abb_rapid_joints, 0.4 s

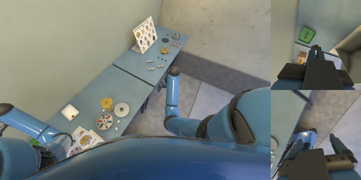R joints 15 11 104 0 -115 -15, 475 -324 179, 0 0 -100, 0 -100 0, 94. L joints 54 22 93 -20 -114 -93, 301 640 215, -26 18 -95, -51 -86 -3, 11. Torso joints 845. Base. Camera 97 -11 895, 50 -8 -86, -17 -99 0
T_ROB_R: MoveAbsJ [15.3,11.0,104.4,0.0,-115.2,-15.3], vmax, fine, tool0;
T_ROB_R: g_MoveTo 94.0;
T_ROB_L: MoveAbsJ [54.0,22.0,92.8,-20.2,-113.7,-92.6], vmax, fine, tool0;
T_ROB_L: g_MoveTo 10.7;
Set_torso [845.0];
Set_base [0.0,0.0,0.0];

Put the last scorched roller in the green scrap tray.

T_ROB_R: MoveAbsJ [15.3,11.0,104.3,0.0,-115.2,-15.3], vmax, fine, tool0;
T_ROB_L: MoveAbsJ [62.8,29.9,72.7,-21.9,-96.1,-108.7], vmax, fine, tool0;
T_ROB_L: g_MoveTo 0.0;
Set_base [-0.1,0.1,0.0];
